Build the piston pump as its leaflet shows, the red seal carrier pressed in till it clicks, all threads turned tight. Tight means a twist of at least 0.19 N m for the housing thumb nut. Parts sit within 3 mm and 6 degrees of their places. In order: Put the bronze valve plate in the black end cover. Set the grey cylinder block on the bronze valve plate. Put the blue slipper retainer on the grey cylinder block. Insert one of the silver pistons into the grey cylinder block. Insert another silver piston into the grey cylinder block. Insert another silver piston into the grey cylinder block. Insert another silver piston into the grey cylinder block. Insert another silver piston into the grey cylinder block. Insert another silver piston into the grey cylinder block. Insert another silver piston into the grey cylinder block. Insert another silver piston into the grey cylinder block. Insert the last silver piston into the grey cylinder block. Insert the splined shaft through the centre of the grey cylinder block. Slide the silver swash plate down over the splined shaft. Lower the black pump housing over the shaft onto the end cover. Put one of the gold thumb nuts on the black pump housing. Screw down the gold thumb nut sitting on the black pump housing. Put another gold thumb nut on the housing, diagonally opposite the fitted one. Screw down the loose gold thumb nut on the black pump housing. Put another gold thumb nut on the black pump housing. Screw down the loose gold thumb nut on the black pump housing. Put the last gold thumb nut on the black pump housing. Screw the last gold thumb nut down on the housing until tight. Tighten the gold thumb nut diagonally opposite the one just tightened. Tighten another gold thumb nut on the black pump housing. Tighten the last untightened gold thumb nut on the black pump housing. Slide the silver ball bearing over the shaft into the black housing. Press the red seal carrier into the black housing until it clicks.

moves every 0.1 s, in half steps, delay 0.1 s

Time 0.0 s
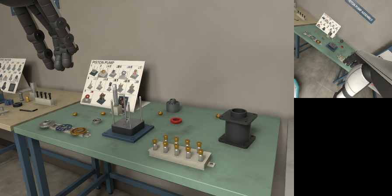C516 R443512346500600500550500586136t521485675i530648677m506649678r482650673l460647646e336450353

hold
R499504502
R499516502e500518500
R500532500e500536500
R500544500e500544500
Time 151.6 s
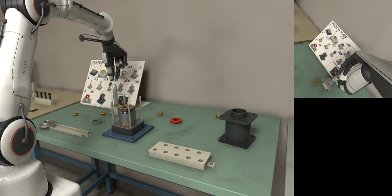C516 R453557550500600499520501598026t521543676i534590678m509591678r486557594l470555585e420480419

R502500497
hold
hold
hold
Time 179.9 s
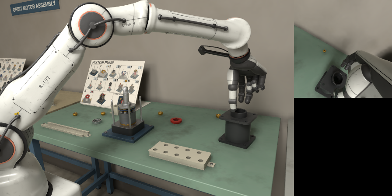C516 R583571456501600500567500575082t521515677i534618678m509618678r486557594l470555584e466495399

R495528501t500504500i499499500m500498499
R496522500t501513499i499494499m500494498r500501496l500501498
R496516500t500503500i500498500m500498500r500500499l501500500
R497506498t500498500m500501501r500500501l500500501
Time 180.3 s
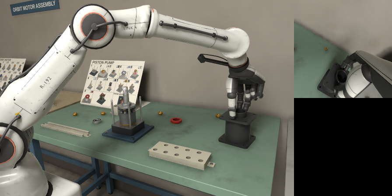C516 R583577457500600500567500575067t522525676i533613678m509612677r486558592l470556583e467496400

Rm500503501
Rt500496500i500501500r500500501l500500501
hold
Rt500503500i500497500m500497500
Rt500506500i500495500m500495500
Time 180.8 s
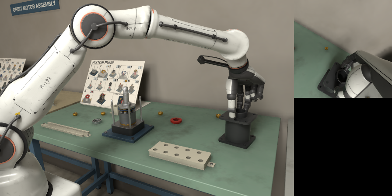C516 R583577456500600500567500575075t521519676i534614678m509615678r486557594l470556585e467496400

Ri500495500m500495500
Rt500504500i500495500m500495500
Rt500504500i500495500m500495500
Ri500494500m500495500
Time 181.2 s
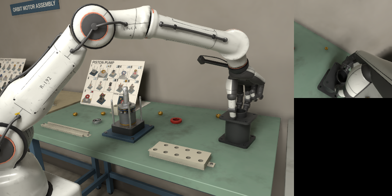C516 R583577456500600500567500575062t522525677i534608678m509608678r486557594l470556585e467496400

Rt500504500i500494500m500500499
Rt500504500i500499500m500501500
Rm500501500
Rt500504500
Rt499504500
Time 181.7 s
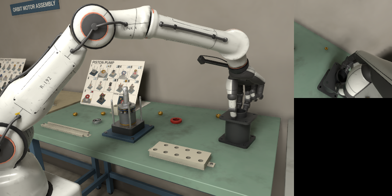C516 R583577456500600500567500575056t522531677i534607678m509609678r486557594l470556585e467496400

hold
Rt500499500
Rt501513497i499491498m500492498r500500498l501500498
Rt502528493i498484497m500485496r500500496l501500496
Rt503540487i498478495m499480494r500500496
Rr500500496l501501496
R497490498i498478495m499481494r500500496l501501496
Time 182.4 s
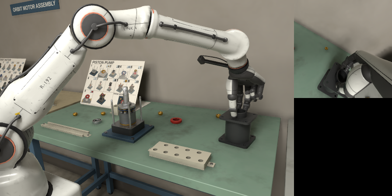C516 R583577456500600500567500575050t522534676i534605678m509606678r486557590l470556581e467496400

R497480501r500500496
R497470501r500501496l500501497
R495458501r500501496l500501497
R490450501501498498500
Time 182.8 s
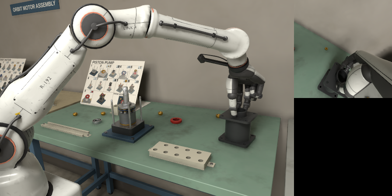C516 R583575457500600500567500575049t521534676i535604678m508606678r486557585l470557577e466495399

R485438503r499501496l500501497
R473428507500498500500
R459422511
R445426514500498500500r500502498l500501499
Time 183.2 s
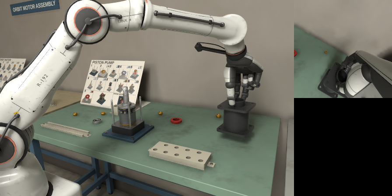C516 R578562458500600500566500575049t521534676i535604678m508606678r486558581l469558573e460491399

R437430516500496500500
R432436518
R426442519499496502500
R421446520499494502500
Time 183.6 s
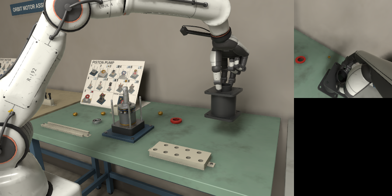C516 R565549462501600500564499577049t521534676i535604678m508606678r486560580l469559573e448483397

R418450521499494502500
R418452521499496502500t505538488i496479495r499501499
R415456522499496502500
R417460523499494502500
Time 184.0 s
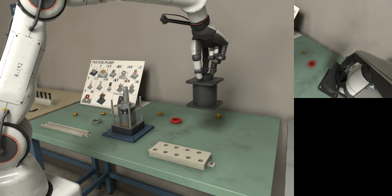C516 R548540466501600500562500579049t521534676i534604678m508606678r486560579l469559572e435476395

R417462523
R415462522501496503500
R416464520502494501500
R415466522
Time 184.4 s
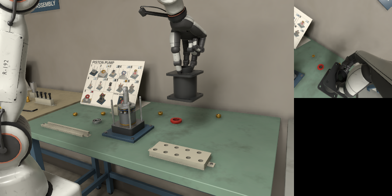C516 R530533472500600500559500581049t522534676i534604678m508606678r485561579l469559572e422473390

R412466523499496502500
R412466523499494502500
R415466522
R415466522499496502500
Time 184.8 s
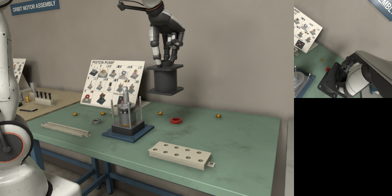C516 R511527477501600500556500583049t522534676i534604678m508606678r485561579l469559572e412471385

R415466522499494502500
R415468522t503538487m501481494
R416470520501496503500
R416474520501496503500
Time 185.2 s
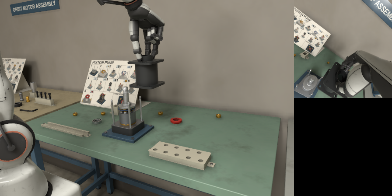C516 R493522482501600499554501584050t522534676i534604678m508606678r485561579l469559572e405471379

R421482520
R432492518
R449502512502498501500
R470520508
